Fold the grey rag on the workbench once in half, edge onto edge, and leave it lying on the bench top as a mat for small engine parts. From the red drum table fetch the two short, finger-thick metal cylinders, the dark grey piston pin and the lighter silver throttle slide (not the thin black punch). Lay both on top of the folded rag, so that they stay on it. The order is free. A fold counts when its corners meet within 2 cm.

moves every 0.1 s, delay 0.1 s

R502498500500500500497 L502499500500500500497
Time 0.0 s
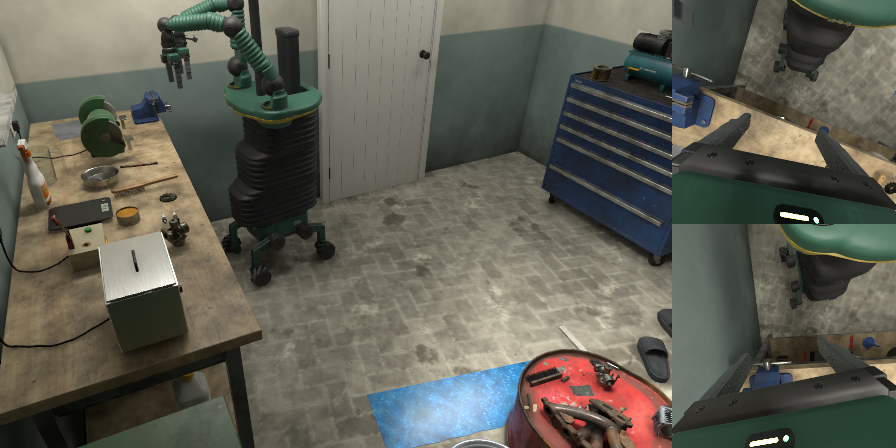C533 R303694911500600500557500418110e377605926 L311685842500600500557500418110e389616836

R501498496500497500500 L502499498500497501500
R499497491500493501493 L503498495499493501495
R497496484500489502500 L504498491499489502500
R495495478500485502496 L504498488499485502496
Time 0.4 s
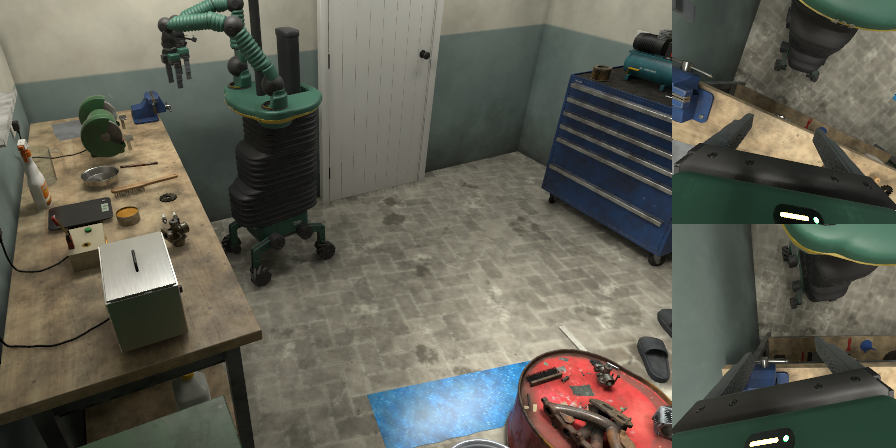C533 R302694908499600500563500422102e377605925 L311685841499600499563500422102e390616836

R495495475499483503500 L505498486499482502500
R494495474499482503495 L504498486498482503495
R494494474499482503500 L505498486498482503500
R494494474499481503495 L505497487498482503495
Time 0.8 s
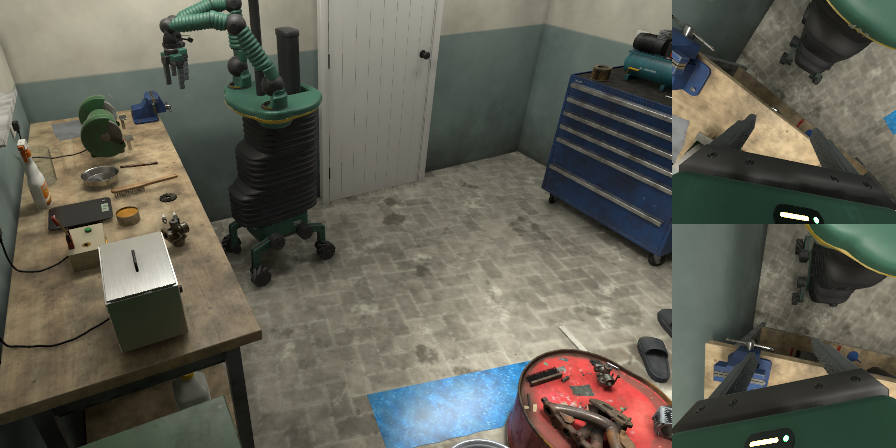C533 R299692898496600499580502441093e374605924 L313684835496600496581501441093e393614836

R494494475499482503500 L505498487499482502500
R495495475500482502495 L504498486499482502495
R495495474500482502500 L505499486498482503500
R494495474499482503495 L505498486498482503495
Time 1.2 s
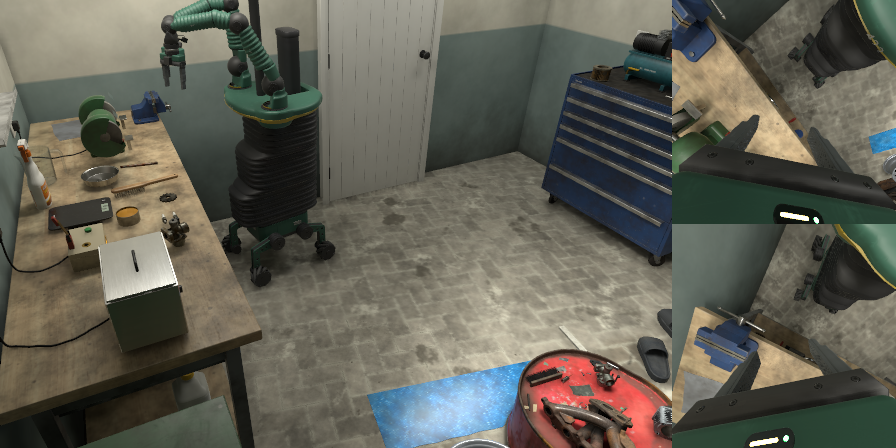C533 R296691887494600497593505465083e371605921 L314684829494600493593503465083e396613836

R494494475499482503500 L505497487498482503500
R495494475499482503495 L505498487498482502495
R495494475499482503500 L505498487498482502500
R494495474499482503495 L505498486499482503495
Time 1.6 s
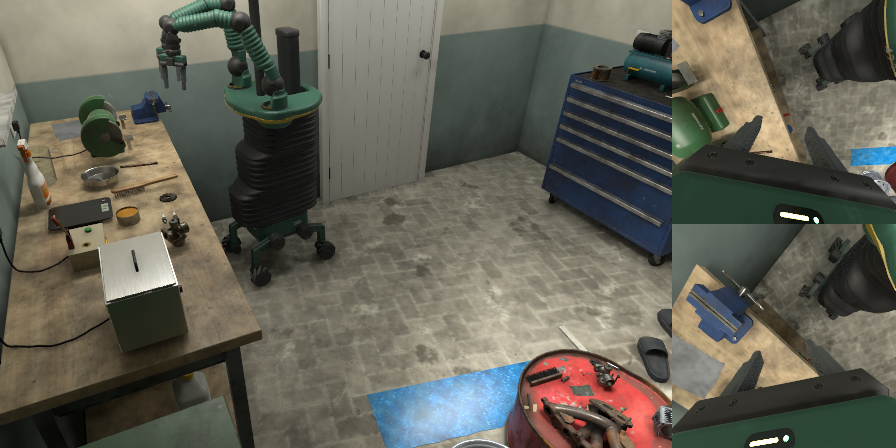C533 R294689878491599494599508487073e367605918 L315684824493599489599506487073e398612836

R494495474499482502500 L505498486499482503500
R495494475499482502495 L506498486498481502495
R495494475499482503500 L505498487498481502500
R495495475499482503495 L505498487498482503495
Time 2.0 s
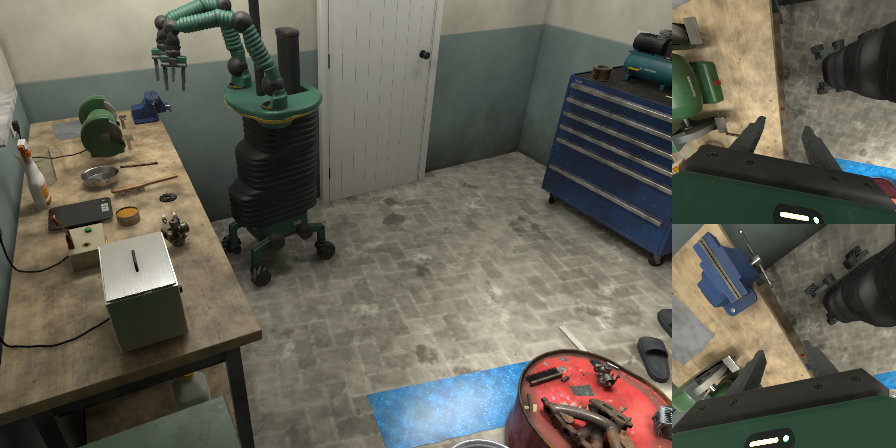C533 R290687865490599490598512517063e363606914 L317684818493599484598510518063e400611836

R495495474499482503500 L505498486498482503500
R495494474499482503496 L506498487498482503496
R494494475499482503500 L506498487498482502500
R494495475499482503495 L505498487499482502495
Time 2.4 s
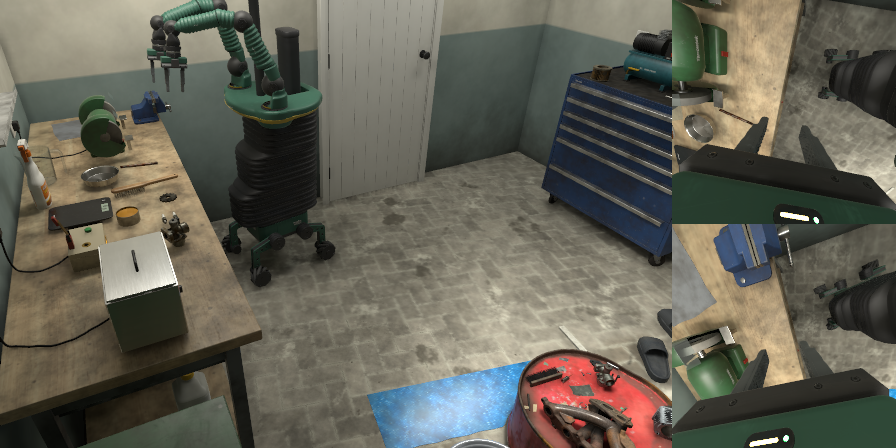C533 R288685854489599487589515543054e359607909 L319684812494598480589515543054e401611836

R495495475499482503500 L505498487499482503500
R495494475499482503497 L506499486498482503497
R496494478500484502500 L505498489498484502500
R497496482500487502500 L504498491499488501500
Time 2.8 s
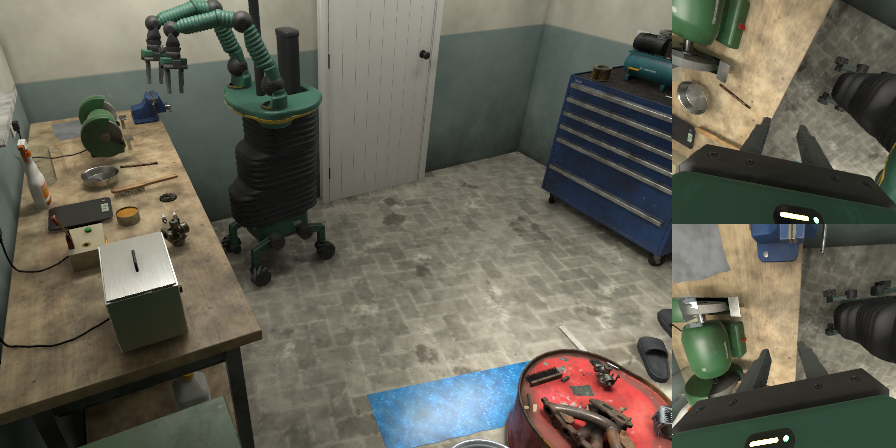C533 R285684845490598484576518562046e354609904 L320683807496597477576518563046e401611836

R498497489499492502500 L503499494499492501500
R499498496499497501500
R501498500
hold
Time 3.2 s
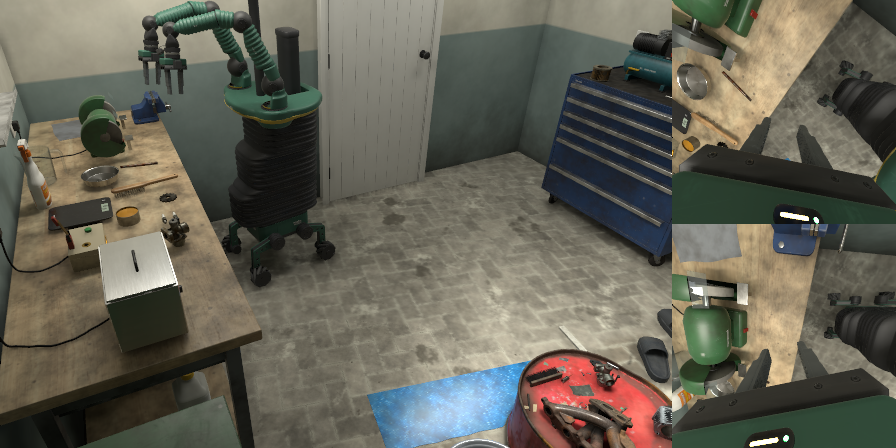C533 R284683840490598482567520572046e351611902 L321683804497597475567520572046e400611836

hold
hold
L501498500
R502497500 L502497500
R503497501
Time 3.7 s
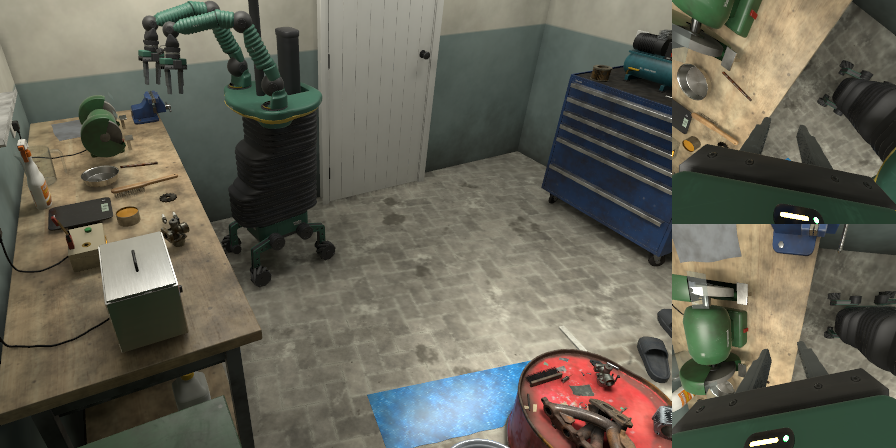C533 R284683840490598482567520572046e351611902 L321683804497597475567520572046e400611836

hold
hold
hold
hold
B504496498
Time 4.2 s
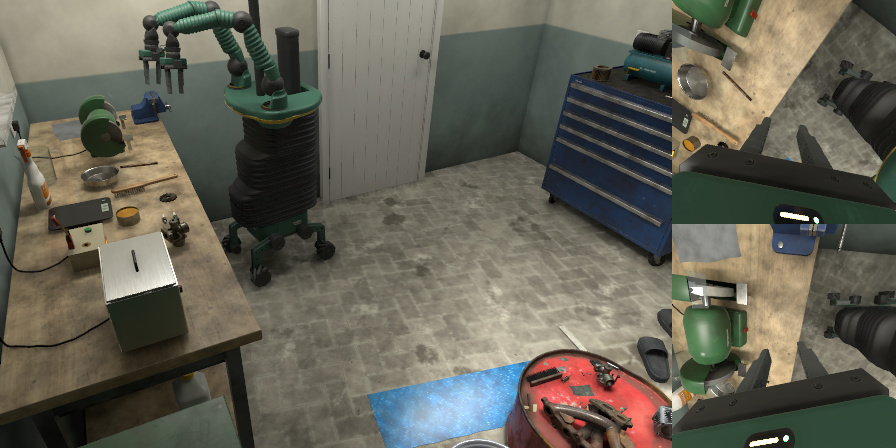C533 R284683840490598482567520571046e351610902 L321683804497597475567520572046e400611836

B511489495
B519482492
B526475489
B532469486
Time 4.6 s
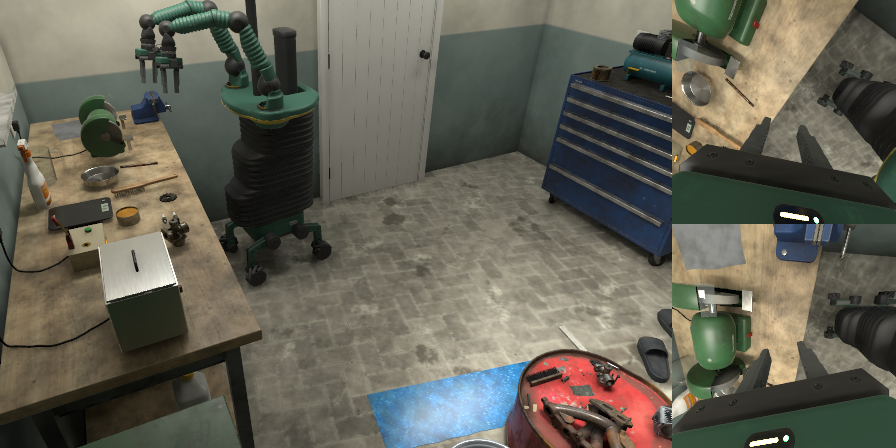C533 R277682842489598483568520570046e345610904 L313683806496597476568520570046e393611837

B537464484
L499498504 B542461482
B545457480
B547455479
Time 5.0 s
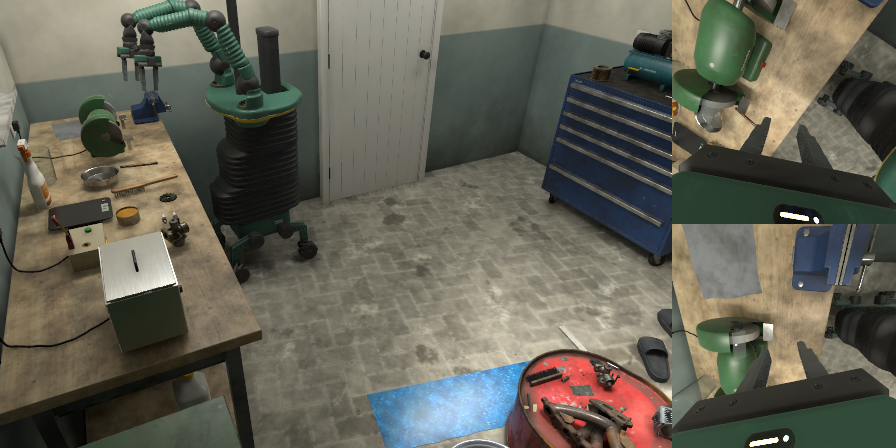C533 R254683853489598483571520567046e324610911 L289683815496597476571520567046e369611842

B548454479
B548454479
B547455479
B544457480
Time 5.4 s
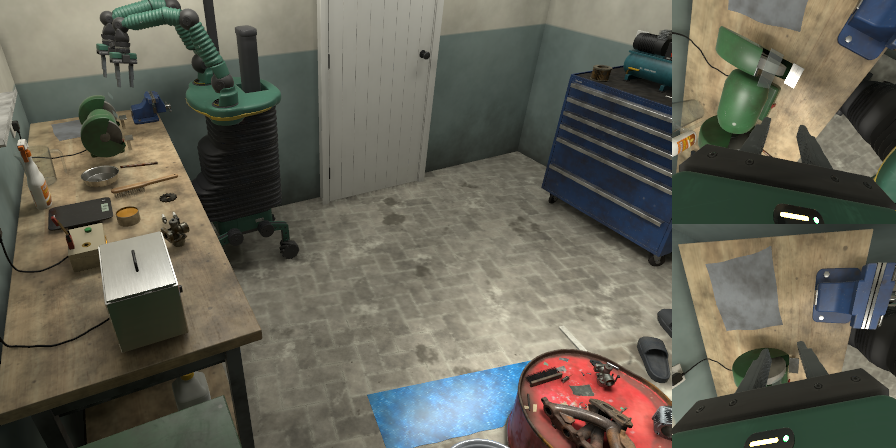C533 R219683870488598484576520562046e297610921 L251683830494597476576520562046e337611850

B540461482
B536465484
B531471486
B525477489
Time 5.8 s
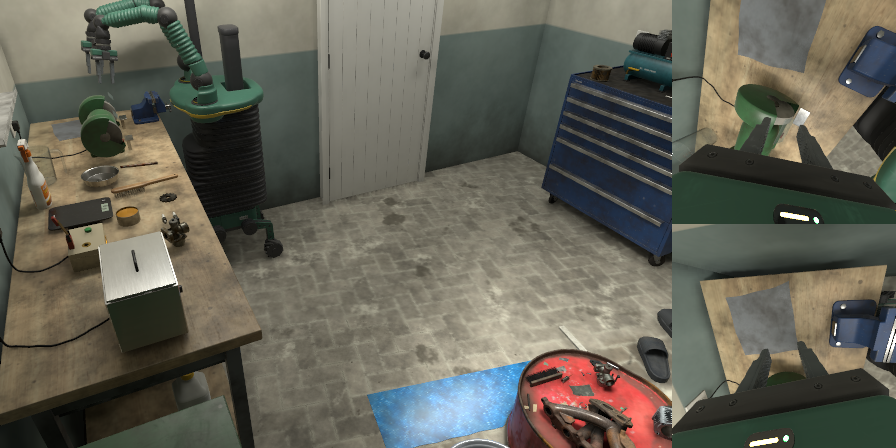C533 R194683885487598484579520558046e275610932 L224683843493597476579520558046e311611858

B518483492
B511490495
hold
hold
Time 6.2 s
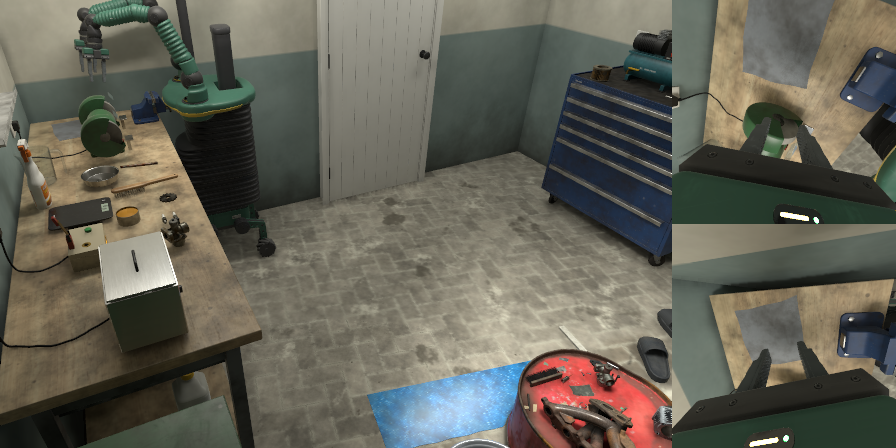C533 R184683891487598484581520556046e264610937 L214683849493597476581520556046e299611862

R499507497501500500500 L499508497501500500500 B500500500
R491519497502500499500 L491519497502500499500
R482532498502500497500 L482531498502500498500
R477539498503500497500 L478538498503500497500
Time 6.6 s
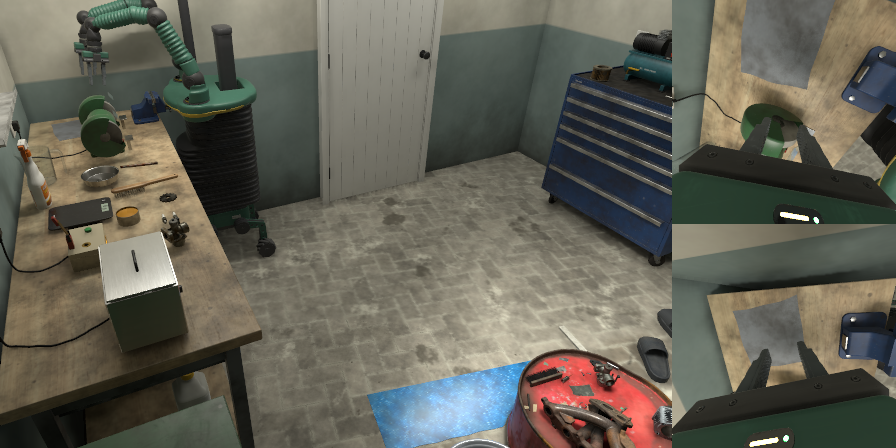C533 R183688889488598486581518556046e261612935 L212688847493597478581518556046e295612862

R478540497503500498500 L478540497503500497500
R481539496503500498500 L480540496503500498500
R482539495503500498500 L481539496504501498500
R481540495503500498500 L481539495504501498500
